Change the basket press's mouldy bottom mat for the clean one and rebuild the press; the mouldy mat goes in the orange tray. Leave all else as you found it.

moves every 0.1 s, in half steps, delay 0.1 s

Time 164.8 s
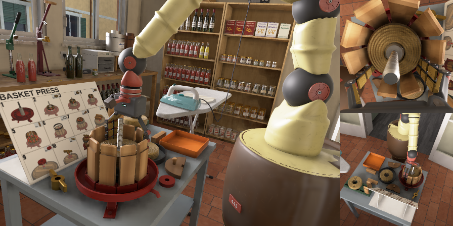C517 R472576412499600500414500551121e546434411

R501402499
R500402500
R500402500
R501402499
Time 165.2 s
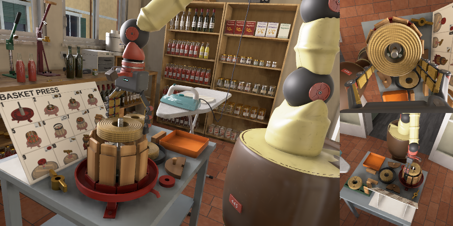C517 R472560412500600500414500551121e555426411

R501404504500498500500
R496422534501488499500
R490446569501476499500
R485480596499468499500
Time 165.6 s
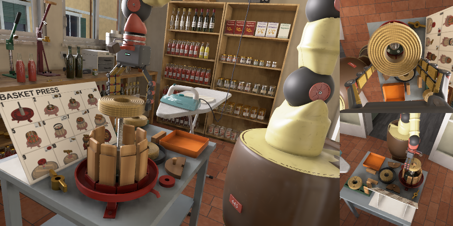C517 R471544418500600500410500544121e561422413

R485504610500464500500
R483520617500460500500
R484524618501458501500
R483528620501458501500
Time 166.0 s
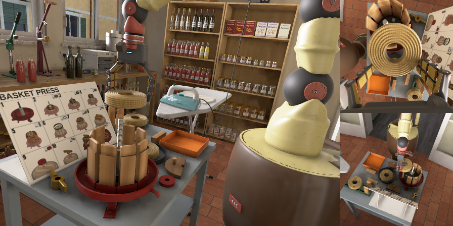C517 R467548441501600498401501517121e555425421

R483528620504458502500
R483528620504458502500
R483526620503458503500
R484528621501458501500
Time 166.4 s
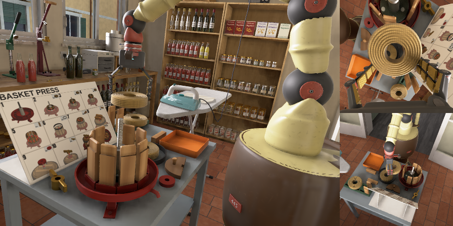C517 R462554466500600499401500487121e547431433

R484528621501458501500
R483528620503458503500
R483526620503458503500
R483526620504458502500
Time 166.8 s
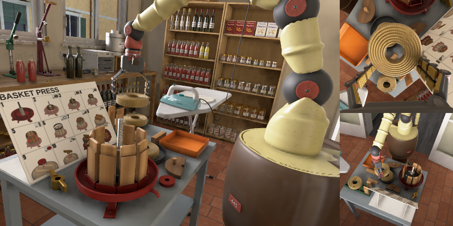C517 R458561490500600499409499458121e539440446

R483528620503458500500
R481528621501458501500
R483532620501458501500
R484536618503458503500
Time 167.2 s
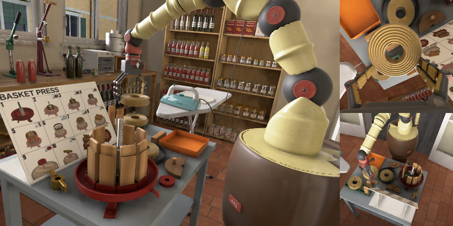C517 R454569518500600498428499430121e532453460

R483540614504460502500
R485550610504462502500
R485560601501464501500
R488574582501470501500
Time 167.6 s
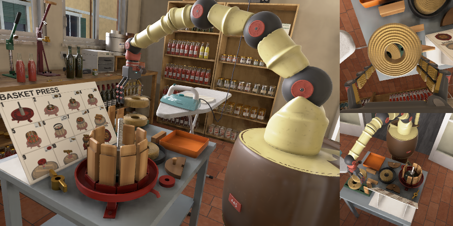C517 R451578538501600499447499415121e527472474

R491576560503478503500
R495562532504488502500
R498540513
R500516500
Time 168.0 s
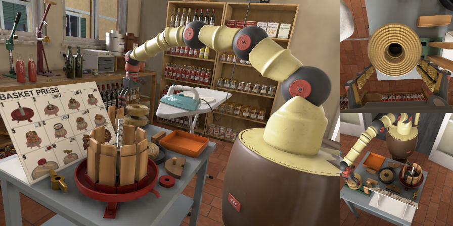C517 R449592547500600499456500410121e524486480

R502506496501500501500
R503498497
hold
hold
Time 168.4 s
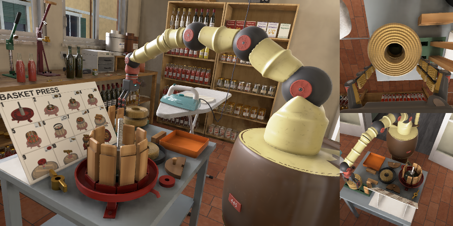C517 R449593547500600500456500410121e524487480

hold
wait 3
R504494496
hold
hold
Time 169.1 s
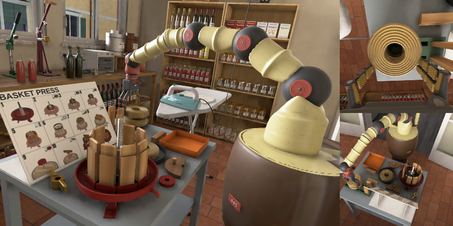C517 R449593546500600500456500410121e524487480

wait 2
R503496497
hold
R503500497
R503504497
R503506497
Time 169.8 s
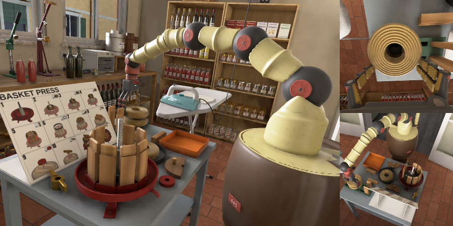C517 R449594546500600500456500410121e524487480

R503506497
R503506497
R503506497
R504506499
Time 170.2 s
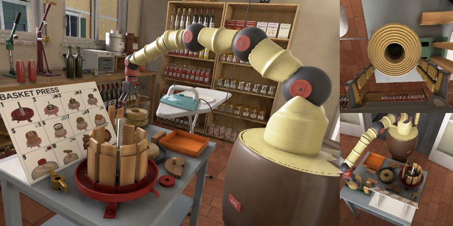C517 R449596546500600500456500410121e523488481

R504504499
R504502499
R504494499500500500500
hold
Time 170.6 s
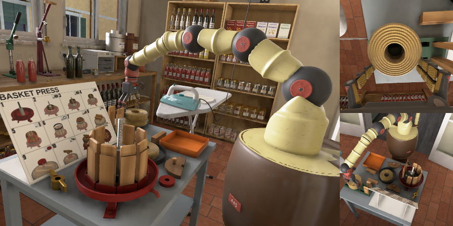C517 R449597546500600500456500410121e523489481

hold
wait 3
R501496499500500500514
hold
hold
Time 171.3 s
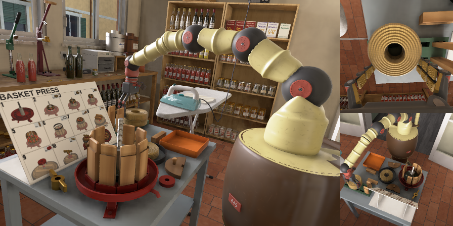C517 R449597546500600500456500410122e523489481

hold
hold
hold
hold
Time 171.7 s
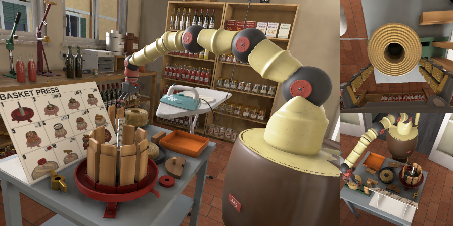C517 R449597546500600500456500410132e523489481

hold
R504492499
R504488499
R503474497
R503450497
R505422485500504500500
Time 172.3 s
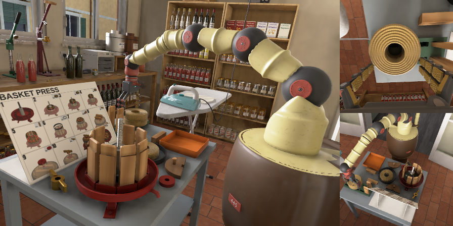C517 R449593546500600500456500410132e524487480

R510404461500512500500
R515408428500524500500
R519424400500534500500
R522448379499542499500
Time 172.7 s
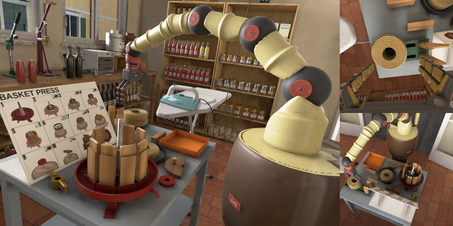C517 R451576534499600500443500418132e528467471

R522464371499546499500
R523472366499546499500
R523476366497546500500
R525478368497546500500
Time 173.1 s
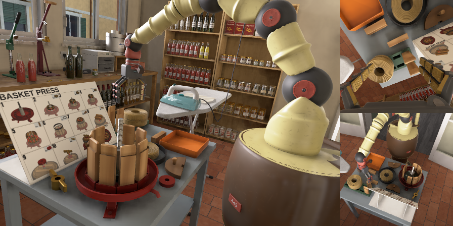C517 R455570508499600501420500440132e534450456

R525480368497546500500
R525478365499546499500
R523478366499546499500
R523478366497546500500
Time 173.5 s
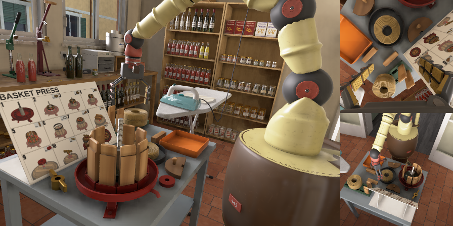C517 R460566481500600501405500469132e540439441

R523480366497546500500
R523478366497546500500
R523478366497546500500
R523478366497546500500
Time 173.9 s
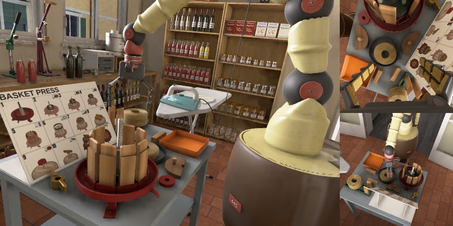C517 R465562454499600501400499502132e547431428

R522478368497546500500
R523480369497544500500
R522484373496542498500
R521498382497540497500
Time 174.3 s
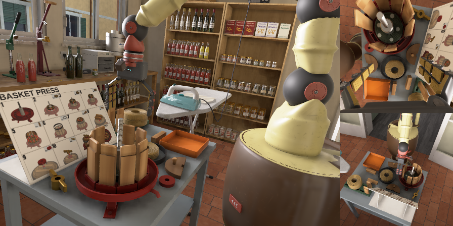C517 R469559428499600501406499533132e553426417

R517522394499536499500
R514550421497528500500
R509568459
R503580489
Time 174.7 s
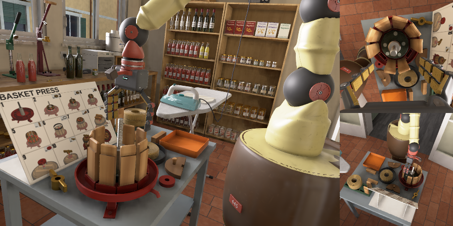C517 R472567412500600501414500551132e551429411

R501582501
R501576501
R501558501
R500536500
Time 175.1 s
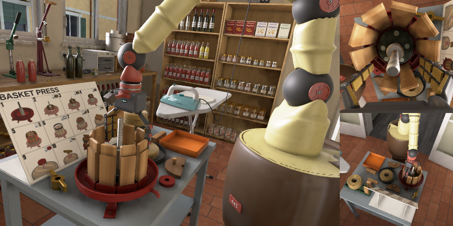C517 R472583412501600500414501551132e542436411

R503516500
R503504500
hold
hold
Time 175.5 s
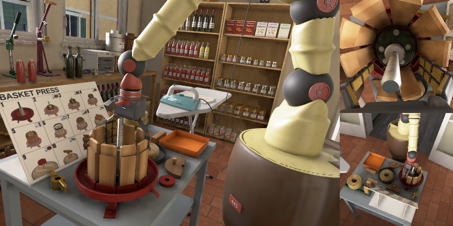C517 R472585412500600500414500551132e541437411

R501496499
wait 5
R501498501
hold
R501498501
hold
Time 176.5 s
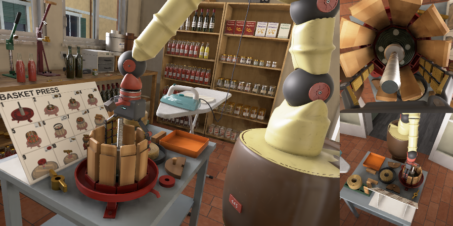C517 R471586412500600500414500551132e541437411

hold
R503518500
R503538500
R503550500
R501542499
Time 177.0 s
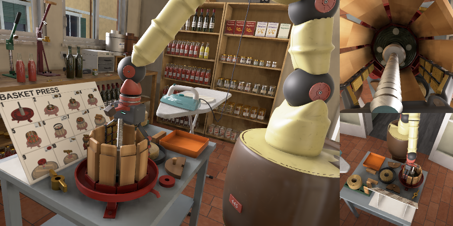C517 R471593412500600500414500551132e537441412

R503524500
hold
hold
hold
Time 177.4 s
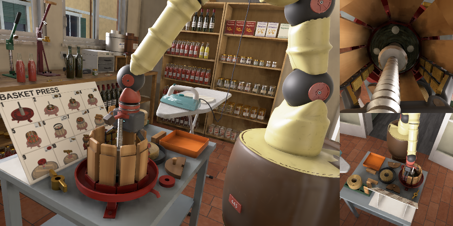C517 R472596412500600500414500551132e535442412

hold
R501498499500500500460
R501498499500500500460
R501496499500500500460
hold
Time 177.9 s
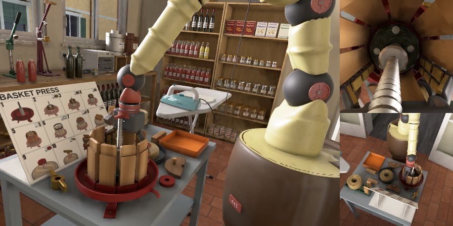C517 R471596412500600500414500551132e535443412

hold
R503498500501500501460
R503498500501500501460
R503498500500500500490
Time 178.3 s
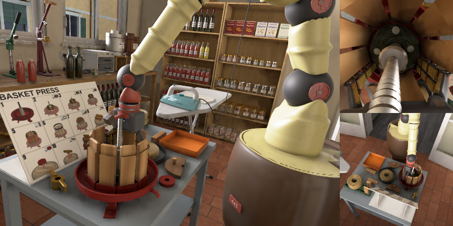C517 R471595412500600500414500551121e536442411

R503498500500500500490
R503498500500500500490
hold
hold
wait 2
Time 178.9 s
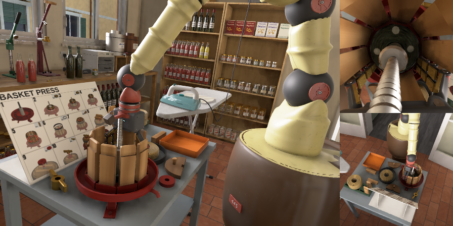C517 R472595412500600499414500551121e535442412

hold
R501478499
R500456500
R500428500
R506414500
R503404500
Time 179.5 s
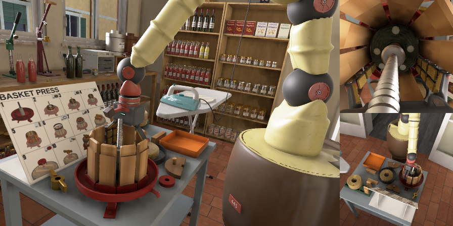C517 R472584412500600500414500551121e542436411

R501402499
R501404499
R501404499
R503404500
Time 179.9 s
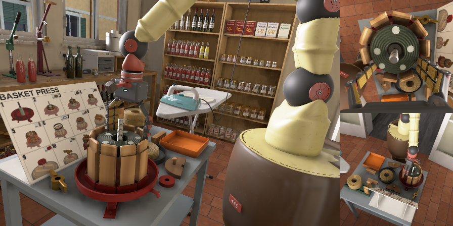C517 R471565412500600500414500551121e552428411

R503402500
R503402500
R504408504
R520432530
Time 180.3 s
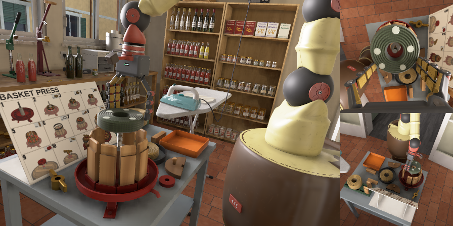C517 R472549412500600500414500551121e561421411

R540460561500498500500
R556498584
R563524592500498500500
R564544596501498499500
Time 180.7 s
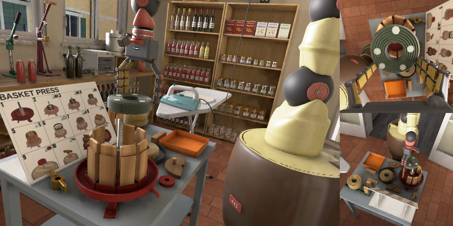C517 R480543425499600499413500550121e569419415

R564550599
R566552600501498499500
R568554600
R570554602503496500500
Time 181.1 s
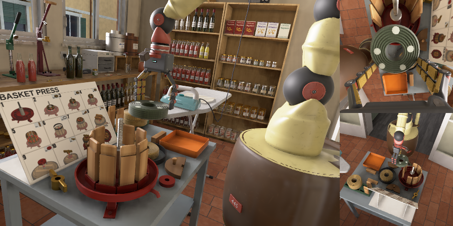C517 R492554445500600498413501549121e571420421

R570554602
R570552602
R570552602503498500500
R570554602
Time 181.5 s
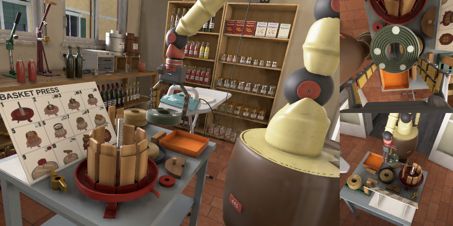C517 R507567468500600499412500547121e571423430

R570552602503496500500
R568552600
R568554600
R567560599503498497500
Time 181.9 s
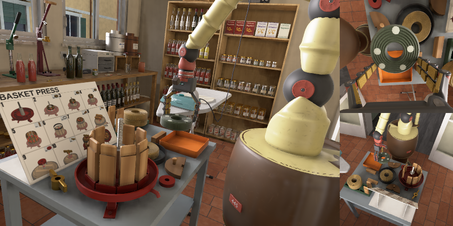C517 R519576486499600498411500545121e569428443

R564564593
R551570573501498499500
R535570549503498500500
R519554523
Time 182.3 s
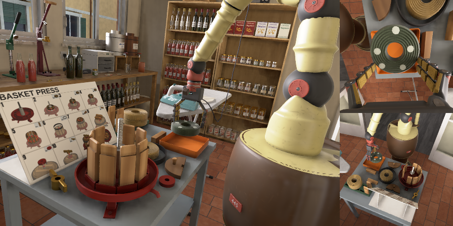C517 R530590503500600498410501544121e567437457

R507532507
R501510501
hold
R501498499
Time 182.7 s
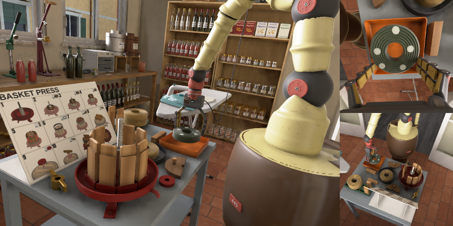C517 R532597505500600500410500544121e566440459

R501498499
hold
hold
hold
R501496499
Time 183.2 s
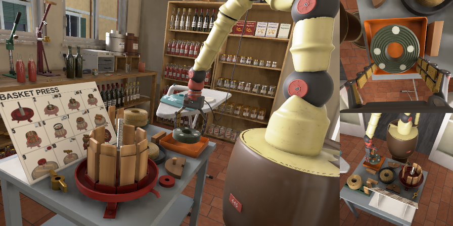C517 R531597505500600500410500544121e566440460

R499498501
R496498501
R496498501
R499498501
R500502500
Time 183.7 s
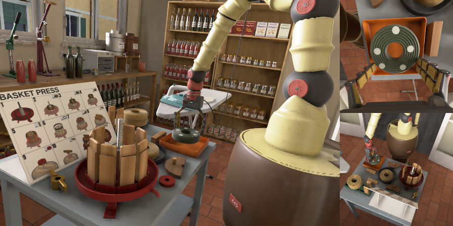C517 R530597506500600500410501544121e565440460

R503506500
R501508499
R501508499
R503508497
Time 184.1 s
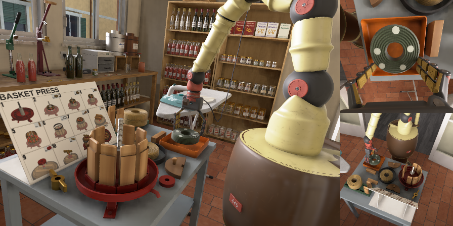C517 R530599506500600500410500544121e564442461

R504508499
R504508499
R501508499
R501508499
